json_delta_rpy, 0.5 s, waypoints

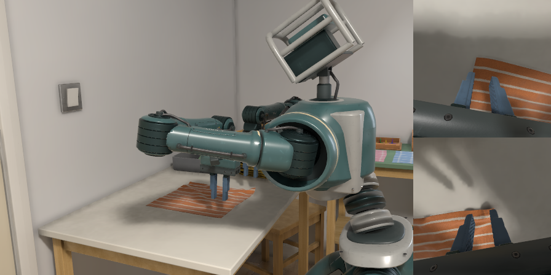R 311 -193 845, 6 0 -100, -100 1 -6, 26. L 317 61 844, 5 0 -100, 100 0 5, 26. Base. Camera -169 1098 1237, 44 -88 -19, -90 -44 -4

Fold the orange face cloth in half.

{"right": {"position": {"x": 175.2, "y": 7.0, "z": 6.8}, "rotation": {"roll": -0.2, "pitch": 2.3, "yaw": -2.1}}, "left": {"position": {"x": 185.4, "y": 5.4, "z": 3.0}, "rotation": {"roll": 0.4, "pitch": 2.6, "yaw": -1.8}, "grip": 0.26}}
